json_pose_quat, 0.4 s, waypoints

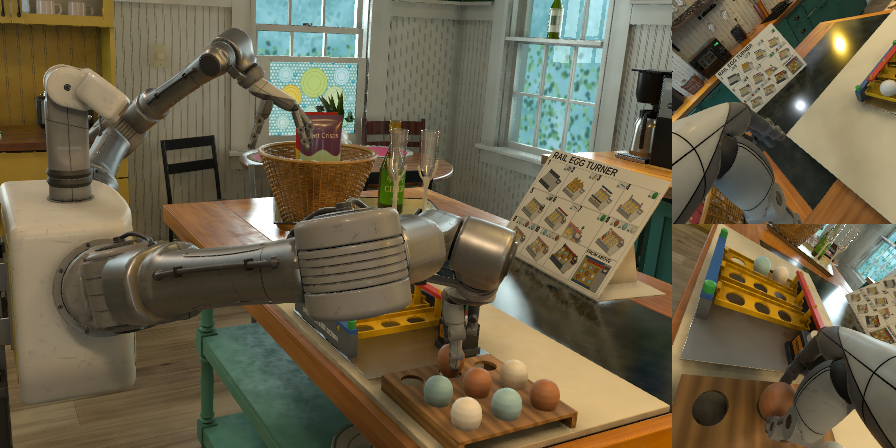R 573 -298 72, 0 0 -100, 49 87 0, 22, tips 14 23 134, 17 76 135, 7 47 75, -11 44 66. L 543 359 296, 0 0 -100, -94 34 0, 104, tips 9 10 133, 25 -112 135, 6 -113 135, -11 -113 131. Base. Camera -71 -1136 561, 44 86 -27, 89 -44 4
{"right": {"position": [0.573, -0.298, 0.072], "rotation": [0.001, -0.256, -0.967, 0.001], "gripper": 0.022, "thumb": [0.014, 0.023, 0.134], "index": [0.017, 0.076, 0.135], "middle": [0.007, 0.047, 0.075], "ring": [-0.011, 0.044, 0.066]}, "left": {"position": [0.543, 0.359, 0.296], "rotation": [0.001, 0.575, -0.818, 0.001], "gripper": 0.104, "thumb": [0.009, 0.010, 0.133], "index": [0.025, -0.112, 0.135], "middle": [0.006, -0.113, 0.135], "ring": [-0.011, -0.113, 0.131]}, "base": [0.000, 0.000, 0.000]}

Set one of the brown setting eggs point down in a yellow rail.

{"right": {"position": [0.566, -0.254, 0.118], "gripper": 0.007, "thumb": [0.015, 0.037, 0.131], "index": [0.018, 0.061, 0.131], "middle": [0.007, 0.047, 0.070], "ring": [-0.011, 0.045, 0.061]}}
